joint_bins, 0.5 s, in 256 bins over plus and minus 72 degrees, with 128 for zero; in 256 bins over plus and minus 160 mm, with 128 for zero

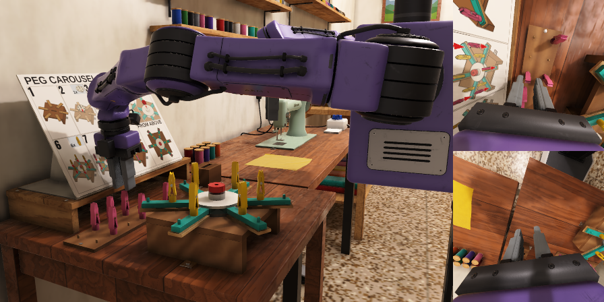R joints 136 72 59 129 -35 -113 64, 380 -261 216, 0 0 -100, -45 89 0, 24. L joints 96 13 69 54 86 90 -84, 632 82 87, -2 -12 -99, -100 7 1, 24. Torso joints 676. Base. Camera 69 793 346, 38 -90 -21, -92 -39 -1

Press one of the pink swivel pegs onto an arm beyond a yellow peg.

128 128 128 128 128 128 128 65 125 128 128 127 128 124 129 65 128 128 128 128
